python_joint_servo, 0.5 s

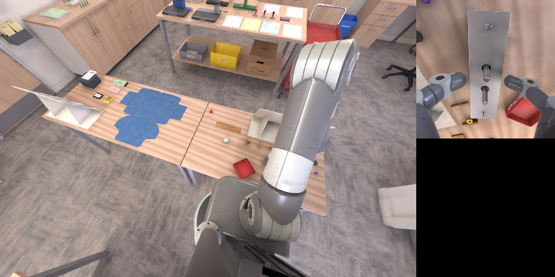R joints -11 42 -40 131 54 34 111, 406 -169 913, -1 0 -100, -94 35 1, 57, tips 0 -41 164, 30 124 157, 0 39 166, -30 122 160. Torso joints 871. Base. Camera 2 177 1722, 45 15 -88, 31 -95 0
arm.servo_j([-0.196, 0.734, -0.707, 2.294, 0.937, 0.594, 1.945])
arm.gripper.move(0.057)
arm.move_thumb(0.000, -0.041, 0.164)
arm.move_index(0.030, 0.124, 0.157)
arm.move_middle(0.000, 0.039, 0.166)
arm.move_ring(-0.030, 0.122, 0.160)
torso.move(0.871)
base.move(0.000, 0.000, 0.000)

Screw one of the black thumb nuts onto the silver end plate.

arm.servo_j([-0.207, 0.646, -0.822, 2.322, 0.785, 0.660, 1.951])
arm.gripper.move(0.054)
arm.move_thumb(0.000, -0.039, 0.161)
arm.move_middle(0.000, 0.036, 0.163)
arm.move_ring(-0.030, 0.125, 0.157)
base.move(0.000, 0.000, -0.001)
